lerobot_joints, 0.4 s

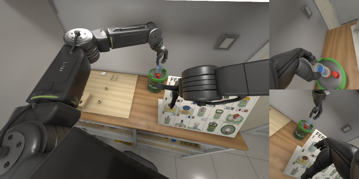R joints 135 22 -116 133 -101 68 -69, 402 -29 1106, 0 0 -100, 100 0 0, 81, tips 13 -10 103, 18 89 104, 3 90 105, -11 90 102, -24 88 86. L joints 104 29 -100 75 94 -55 17, 646 86 1103, -4 0 -100, -86 52 3, 28, tips 13 -19 104, 20 -59 105, 6 -60 105, -8 -34 53, -18 -33 48. Torso joints 757. Base. Head 24 49. Camera 126 32 1423, 59 27 -76, 41 -91 0
{"right_j1.pos": 135.2, "right_j2.pos": 22.4, "right_j3.pos": -116.5, "right_j4.pos": 132.7, "right_j5.pos": -100.5, "right_j6.pos": 67.8, "right_j7.pos": -69.4, "right_grip.pos": 100, "right_thumb_x.pos": 12.5, "right_thumb_y.pos": -10.4, "right_thumb_z.pos": 103.3, "right_index_x.pos": 17.7, "right_index_y.pos": 89.0, "right_index_z.pos": 104.3, "right_middle_x.pos": 3.3, "right_middle_y.pos": 89.6, "right_middle_z.pos": 105.3, "right_ring_x.pos": -10.5, "right_ring_y.pos": 89.9, "right_ring_z.pos": 102.2, "right_little_x.pos": -23.7, "right_little_y.pos": 87.9, "right_little_z.pos": 85.7, "left_j1.pos": 103.6, "left_j2.pos": 28.8, "left_j3.pos": -99.9, "left_j4.pos": 74.9, "left_j5.pos": 93.6, "left_j6.pos": -55.5, "left_j7.pos": 17.1, "left_grip.pos": 35, "left_thumb_x.pos": 12.7, "left_thumb_y.pos": -19.0, "left_thumb_z.pos": 104.5, "left_index_x.pos": 19.9, "left_index_y.pos": -59.2, "left_index_z.pos": 105.3, "left_middle_x.pos": 5.7, "left_middle_y.pos": -60.2, "left_middle_z.pos": 105.3, "left_ring_x.pos": -8.0, "left_ring_y.pos": -34.2, "left_ring_z.pos": 53.0, "left_little_x.pos": -18.3, "left_little_y.pos": -33.2, "left_little_z.pos": 48.5, "t1.pos": 756.6, "forward.pos": 0.0, "left.pos": 0.0, "turn_left.pos": 0.0, "pan.pos": 24.0, "tilt.pos": 49.3}

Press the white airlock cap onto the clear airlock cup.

{"right_j1.pos": 135.2, "right_j2.pos": 22.4, "right_j3.pos": -116.5, "right_j4.pos": 132.7, "right_j5.pos": -100.5, "right_j6.pos": 67.8, "right_j7.pos": -69.4, "right_grip.pos": 100, "right_thumb_x.pos": 12.5, "right_thumb_y.pos": -10.3, "right_thumb_z.pos": 103.3, "right_index_x.pos": 17.8, "right_index_y.pos": 89.0, "right_index_z.pos": 104.3, "right_middle_x.pos": 3.3, "right_middle_y.pos": 89.6, "right_middle_z.pos": 105.3, "right_ring_x.pos": -10.6, "right_ring_y.pos": 89.9, "right_ring_z.pos": 102.2, "right_little_x.pos": -23.7, "right_little_y.pos": 87.8, "right_little_z.pos": 85.8, "left_j1.pos": 104.0, "left_j2.pos": 28.8, "left_j3.pos": -99.5, "left_j4.pos": 74.6, "left_j5.pos": 94.1, "left_j6.pos": -56.3, "left_j7.pos": 16.8, "left_grip.pos": 35, "left_thumb_x.pos": 12.9, "left_thumb_y.pos": -19.1, "left_thumb_z.pos": 104.5, "left_index_x.pos": 19.9, "left_index_y.pos": -58.8, "left_index_z.pos": 105.2, "left_middle_x.pos": 5.7, "left_middle_y.pos": -60.0, "left_middle_z.pos": 105.3, "left_ring_x.pos": -8.0, "left_ring_y.pos": -34.1, "left_ring_z.pos": 55.0, "left_little_x.pos": -17.8, "left_little_y.pos": -33.2, "left_little_z.pos": 49.9, "t1.pos": 756.6, "forward.pos": 0.0, "left.pos": 0.0, "turn_left.pos": 0.0, "pan.pos": 24.1, "tilt.pos": 49.3}
